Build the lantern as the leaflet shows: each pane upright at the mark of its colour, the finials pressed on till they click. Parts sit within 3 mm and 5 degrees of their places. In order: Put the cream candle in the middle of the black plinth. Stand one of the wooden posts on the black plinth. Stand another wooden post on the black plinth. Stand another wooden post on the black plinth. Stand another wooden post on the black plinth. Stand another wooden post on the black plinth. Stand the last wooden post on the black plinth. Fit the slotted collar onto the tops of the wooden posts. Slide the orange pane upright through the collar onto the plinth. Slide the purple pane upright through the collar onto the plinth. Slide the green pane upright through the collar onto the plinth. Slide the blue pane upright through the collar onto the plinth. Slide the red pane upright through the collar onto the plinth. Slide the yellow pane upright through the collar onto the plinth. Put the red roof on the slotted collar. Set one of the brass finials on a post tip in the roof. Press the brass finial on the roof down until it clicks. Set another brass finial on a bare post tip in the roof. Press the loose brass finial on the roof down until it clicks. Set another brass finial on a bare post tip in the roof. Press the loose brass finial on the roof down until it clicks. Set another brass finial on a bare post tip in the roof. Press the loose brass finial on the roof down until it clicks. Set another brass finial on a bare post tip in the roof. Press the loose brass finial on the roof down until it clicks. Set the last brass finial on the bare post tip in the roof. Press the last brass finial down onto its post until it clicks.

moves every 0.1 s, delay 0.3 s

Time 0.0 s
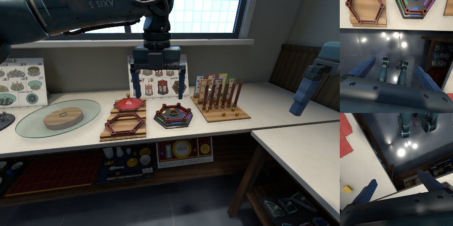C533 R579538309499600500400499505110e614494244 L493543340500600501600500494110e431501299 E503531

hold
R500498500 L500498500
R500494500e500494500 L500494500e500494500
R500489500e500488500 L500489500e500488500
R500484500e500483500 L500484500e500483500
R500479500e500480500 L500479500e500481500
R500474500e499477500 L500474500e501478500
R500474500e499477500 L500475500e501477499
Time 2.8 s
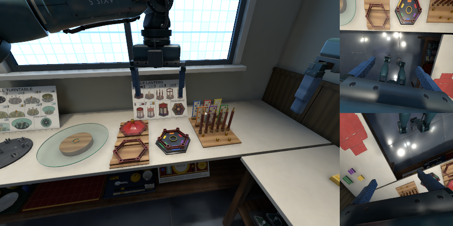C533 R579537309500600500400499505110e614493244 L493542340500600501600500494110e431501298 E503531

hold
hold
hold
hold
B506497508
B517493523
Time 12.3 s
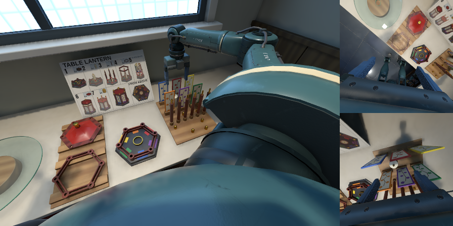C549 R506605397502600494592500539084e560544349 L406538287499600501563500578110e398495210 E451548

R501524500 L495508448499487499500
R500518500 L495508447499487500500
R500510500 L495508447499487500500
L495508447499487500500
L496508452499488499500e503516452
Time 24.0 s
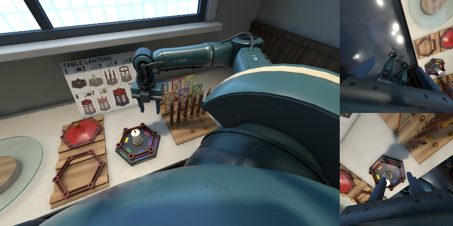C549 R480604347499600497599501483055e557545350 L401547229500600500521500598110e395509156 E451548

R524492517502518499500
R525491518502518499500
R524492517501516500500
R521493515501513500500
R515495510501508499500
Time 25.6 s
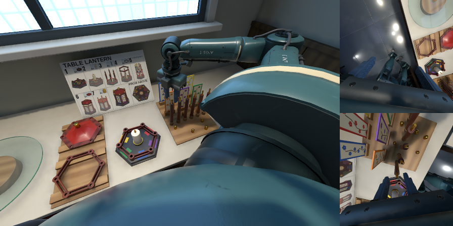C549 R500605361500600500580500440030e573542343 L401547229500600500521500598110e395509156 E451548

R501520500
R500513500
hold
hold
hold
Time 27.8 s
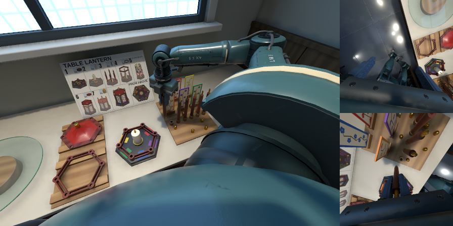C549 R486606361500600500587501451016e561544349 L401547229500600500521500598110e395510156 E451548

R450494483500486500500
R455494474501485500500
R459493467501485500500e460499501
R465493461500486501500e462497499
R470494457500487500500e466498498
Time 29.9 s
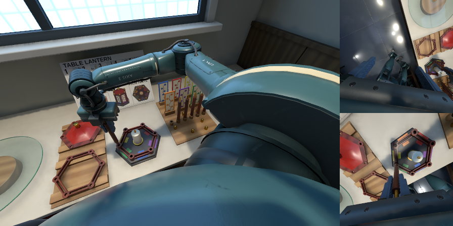C549 R441609324500600501600500506016e512550351 L401547229500600500521500598110e395509156 E451548

R500505500
R500505500
R501505500
R501505500
R501505500
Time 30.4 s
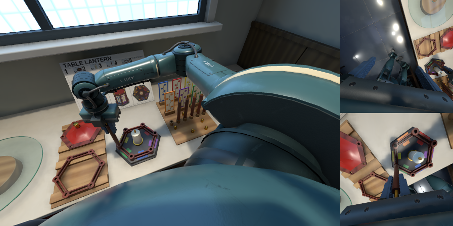C549 R442611324499600500600501506016e513551351 L401547229500600500521500598110e395509156 E451548

R500505500
R500505500
R501505500
R501505500
R501505500
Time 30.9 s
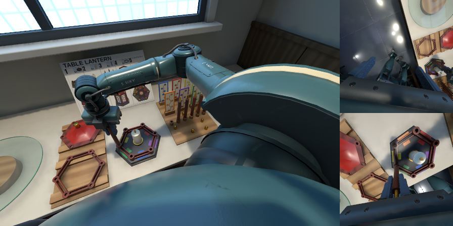C549 R442614324499600500600501506016e513553350 L401547229500600500521500598110e395509156 E451548

R501504501
hold
hold
hold
R500500500501500499514
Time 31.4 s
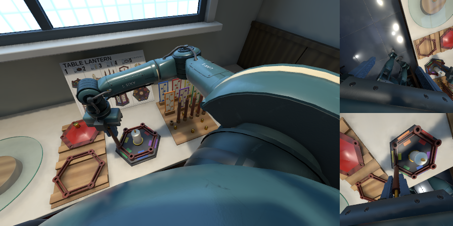C549 R442616324499600500600501506016e513554350 L401547229500600500521500598110e395509156 E451548

hold
R500500500
hold
R500494500
R499482500
R499469500500501500500
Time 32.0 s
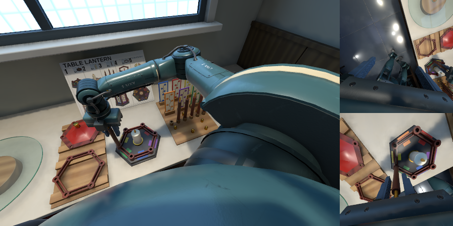C549 R442616325500600501600500506030e513554350 L401547229500600500521500598110e395509156 E451548

R500459500500502500500
R506454504500505500500
R517455510499509500500
R530464518499512500500
R540476524500514500500
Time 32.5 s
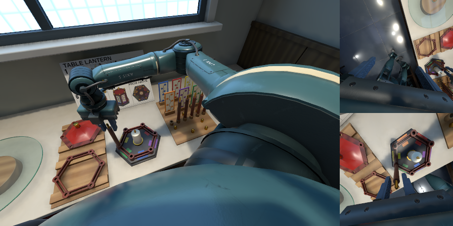C549 R442602325499600501600500504030e514546352 L401547229500600500521500598110e395509156 E451548

R546488528500515500500
R549496529500515500500
R549501529500516499500
R549505528500516499500
R549508528500516499500
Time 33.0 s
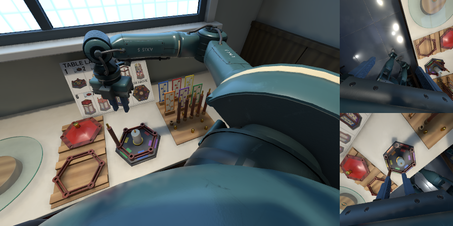C549 R461588336499600501598501480030e538542354 L401547229500600500521500598110e395510156 E451548

R549509529500516499500
R548510528500516500500
R547511527500515500500
R543511525500513500500
R538509523500510499500
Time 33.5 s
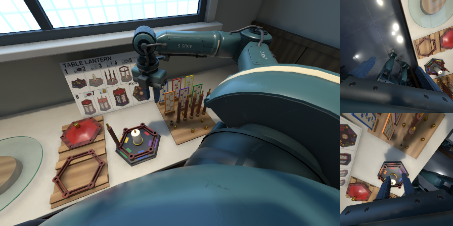C549 R486592352500600500588501452030e565541348 L401547229500600500521500598110e395510156 E451548

R531508518501508499500
R524506514501506500500
R516504509500504500500
R508502504
R501500501
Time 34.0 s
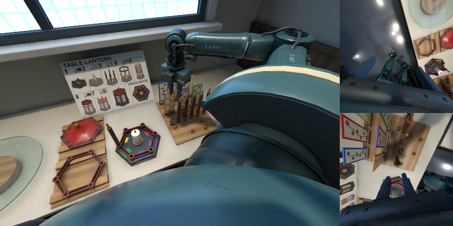C549 R506597364500600501576501435030e579539339 L401547229500600500521500598110e395509156 E451548

hold
hold
hold
R500510500
R501521500
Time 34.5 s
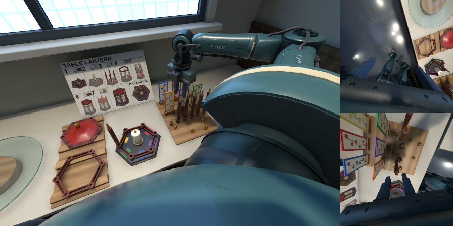C549 R509597365500600500575500434030e580539339 L401547229500600500521500598110e395509156 E451548

R501530500
R501535500
R501534500
R501530500
R501523500
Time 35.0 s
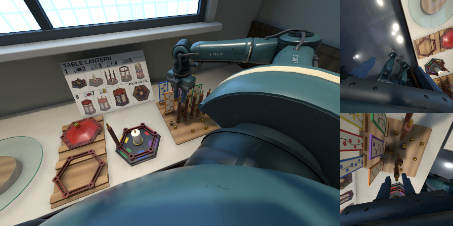C549 R509609365500600500575500434030e579540340 L401547229500600500521500598110e395509156 E451548

R500517500501500500500
R500509500
hold
hold
R500500500500500500470
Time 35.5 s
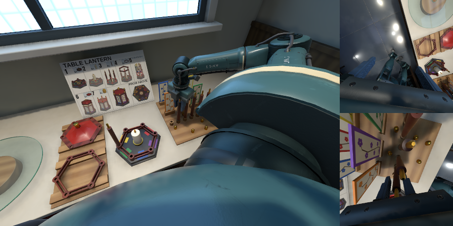C549 R509620365500600501575501434030e577542341 L401547229500600500521500598110e395509156 E451548

R500500500
hold
hold
hold
hold
R500498500
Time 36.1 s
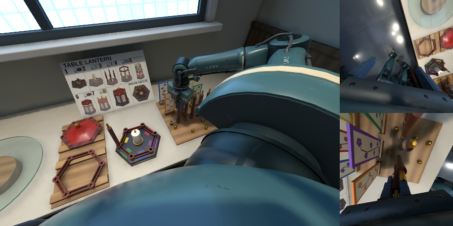C549 R509620365500600501575501434016e577542341 L401547229500600500521500598110e395509156 E451548

R500489500
R498479499
R493472493500497500500
R485471486499493500500
R475477476499488500500
R467485467500485500500e482502513
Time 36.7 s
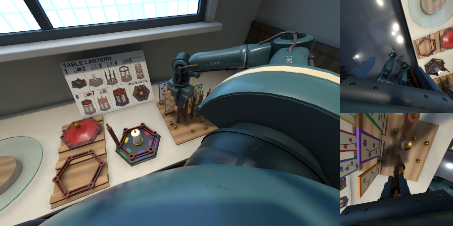C549 R508613364500600501576501435016e578541340 L401547229500600500521500598110e395509156 E451548

R464490463500484500500e475502516
R464493463500483500500
R464494464500482500500
R465494464499482500500
R465494464499482500500
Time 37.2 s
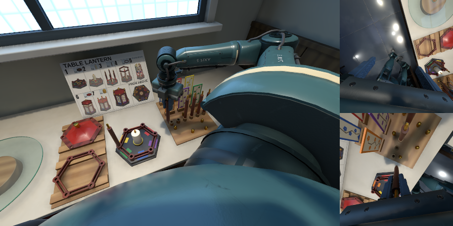C549 R492604348500600501590501457016e568542346 L401547229500600500521500598110e395509156 E451548

R465494464500483500500
R464493464500483501500
R464493464500483501500e450501507
R465495464500483500500e448501504
R467498466500485500500e451501501
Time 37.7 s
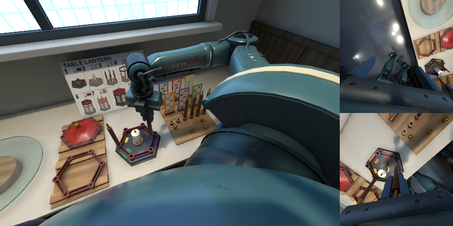C549 R474601329500600501599500488016e546545353 L401547229500600500521500598110e395509156 E451548

R473506471499488500500
R480514479500491501500
R490519489500495501500
R497518497
R501512500
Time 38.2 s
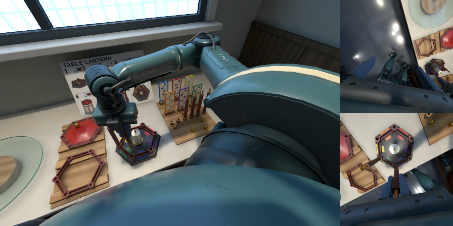C549 R459602312500600502599500513016e523547353 L401547229500600500521500598110e395509156 E451548

hold
hold
hold
R500500500
R500502501
R500504501
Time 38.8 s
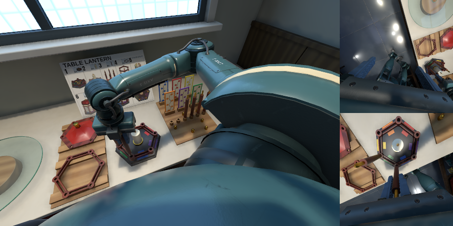C549 R459607311499600501599501515016e522550353 L401547229500600500521500598110e395509156 E451548

R500505500
R500505500
R500505500
R500506500
R500506500
R500506500
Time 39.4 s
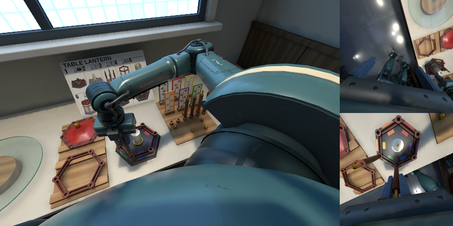C549 R458609312499600501599501514016e522551353 L401547229500600500521500598110e395509156 E451548

R500506500
R500505500
R500505500
R500505500
R500506500
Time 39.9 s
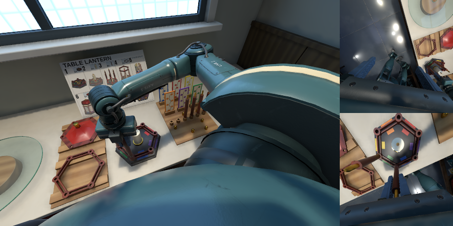C549 R458613311499600501599501514016e522552352 L401547229500600500521500598110e395509156 E451548

R500506500
R500506500
R500504500
hold
R500500500
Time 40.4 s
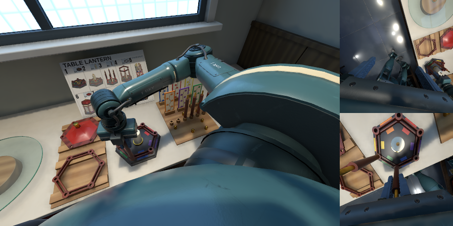C549 R458616311499600501599501514016e522554352 L401547229500600500521500598110e395509156 E451548

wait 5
R500500500500500499514
hold
hold
hold
R500497500
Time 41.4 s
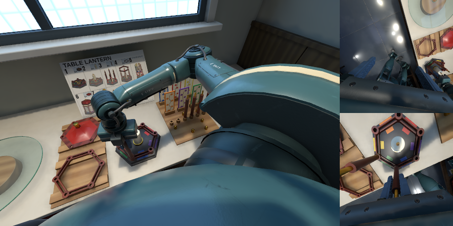C549 R458616311500600501599500514026e522554352 L401547229500600500521500598110e395509156 E451548

R500487500
R499474500
R500462501500501500500
R502456506499503500500
R512461520499508500500
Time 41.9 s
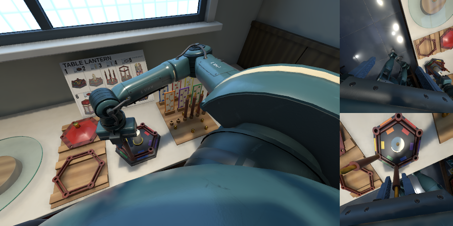C549 R458611311500600501599500514030e522552352 L401547229500600500521500598110e395509156 E451548

R522472534500513500500
R529485543500516500500
R532496546500516500500
R535502547500517500500
R537503545500518499500
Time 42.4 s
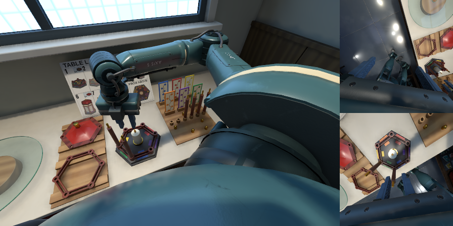C549 R466594324499600501600501498030e536544354 L401547229500600500521500598110e395509156 E451548

R540503542500518499500
R542503539500518500500
R545504536501518500500
R547504534501518500500
R546503532500517500500
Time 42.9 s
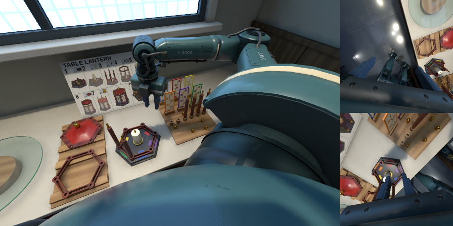C549 R486595347499600500594501466030e562542349 L401547229500600500521500598110e395509156 E451548

R545503530500515499500
R541503526500512499500
R535502522500510500500
R528501517500508500500
R520501512501506500500
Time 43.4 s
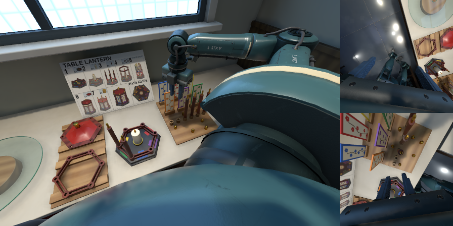C549 R509597364500600500580500440030e581539338 L401547229500600500521500598110e395509156 E451548

R511501506
hold
hold
hold
hold
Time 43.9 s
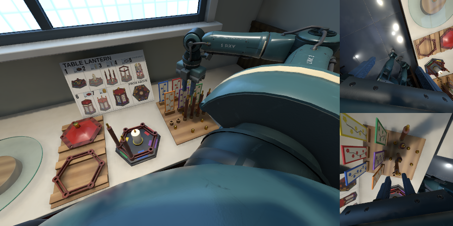C549 R518597369499600501575501433030e586537334 L401547229500600500521500598110e395509156 E451548

R500510500
R500520500
R501530500
R501534500
R501534500
R501530500500500500500
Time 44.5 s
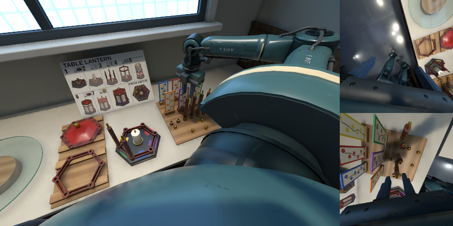C549 R518605369499600500575501434030e585538335 L401547229500600500521500598110e395509156 E451548

R501523500
R500516500
R500508499
hold
hold
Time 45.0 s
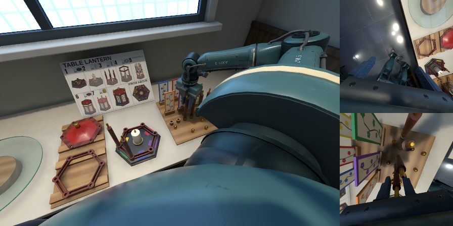C549 R518619369499600500575500433030e582540337 L401547229500600500521500598110e395509156 E451548

hold
hold
R500500501
hold
hold
R499499500
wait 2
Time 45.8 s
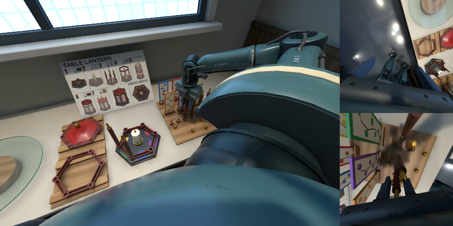C549 R518620369499600500575501433030e582540337 L401547229500600500521500598110e395509156 E451548

R500500500500500500470
hold
hold
hold
R500499500
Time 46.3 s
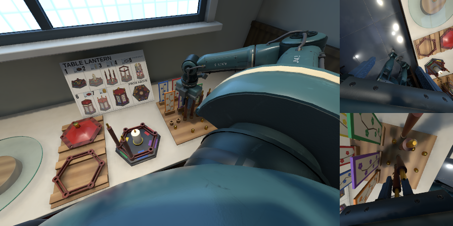C549 R518620369499600500575501433017e582540337 L401547229500600500521500598110e395509156 E451548

R500490500
R498479500
R490471497500498500500
R479470494500495500500
R465478489500492500500
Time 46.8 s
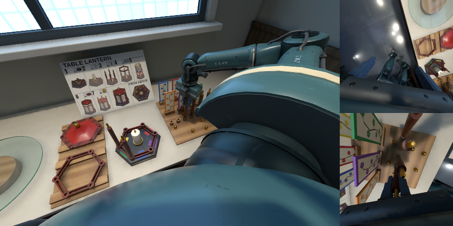C549 R518615369500600500575500433016e583539336 L401547229500600500521500598110e395509156 E451548

R454486486500490500500
R449491485500489500500e464506523 Le500500500
R449493485500488500500
R449493485500487500500
R449495483500487500500
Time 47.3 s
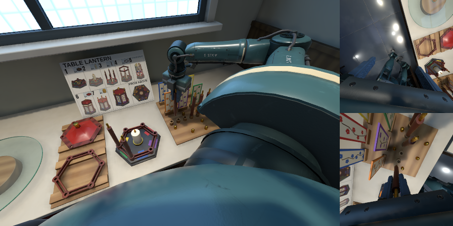C549 R499605363500600500584500445016e572542344 L401547229500600500521500598110e395509156 E451548

R448494484500488501500
R449493484500488500500
R449493484500487500500
R449494484500488501500
R450495485500489501500e450500502
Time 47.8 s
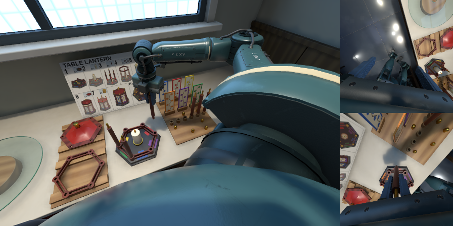C549 R473601355500600501594500466016e548544353 L401547229500600500521500598110e395509156 E451548

R454498486500490500500e452499499
R462506488501491500500e461502497
R472514491501493501500e474505497
R485518495
R496518498
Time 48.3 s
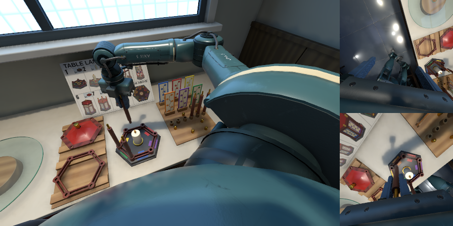C549 R448601347501600501599500485016e523546353 L401548229500600500521500598110e395510156 E451548

R500512500
hold
hold
hold
R501500500
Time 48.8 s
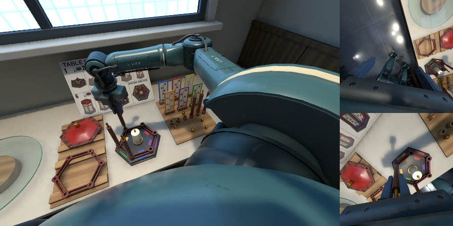C549 R444606345499600501599501488016e520547353 L401546229500600500521500598110e395509156 E451548

R501502499499500500500
R500504499
R500505500
R500505500
R500505500
R500505500
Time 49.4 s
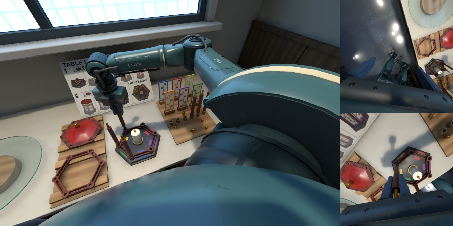C549 R444608345499600501599501488016e520548353 L401546229500600500521500598110e395509156 E451548

R500506500
R500506500
R500505500
R500505500
R500505500
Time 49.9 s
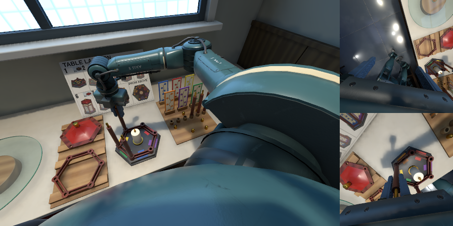C549 R444610345499600500599501488016e520549353 L401546229500600500521500598110e395509156 E451548

R500505500
R500505500
R501506500
R501506500
R500504500
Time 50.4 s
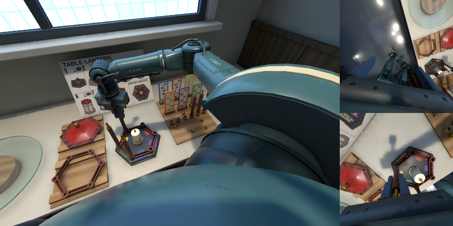C549 R444613345499600500599501488016e519550352 L401546229500600500521500598110e395509156 E451548

hold
hold
hold
R501501500500500500514
hold
hold
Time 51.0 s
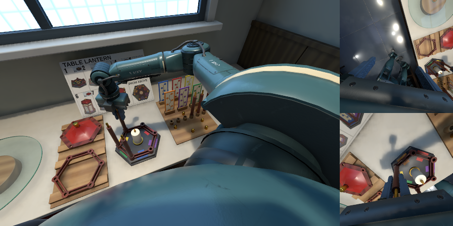C549 R444615345499600500599501488016e519551352 L401546229500600500521500598110e395509157 E451548

hold
R499494500
R499483500
R499471500
R500462501
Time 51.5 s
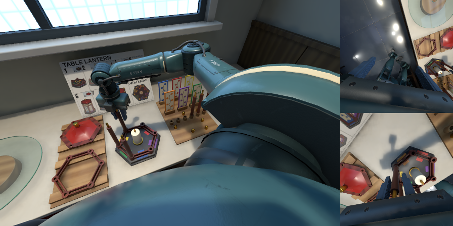C549 R444614345499600500599501488030e520551352 L401546229500600500521500598110e395509156 E451548

R507458503500503500500
R519458506500506500500
R533467511500508500500
R544479514499509500500
R550490516499510499500
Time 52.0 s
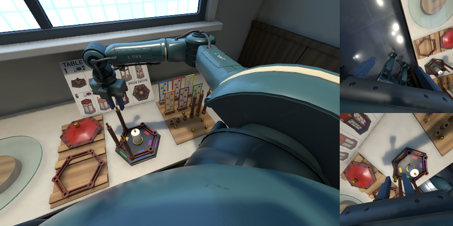C549 R448595346499600501599501484030e524543354 L401546229500600500521500598110e395509157 E451548

R552497517500511499500
R552501517500511500500e552497492
R552504517500511500500e549495489
R552506517499511499500
R551507517500511499500
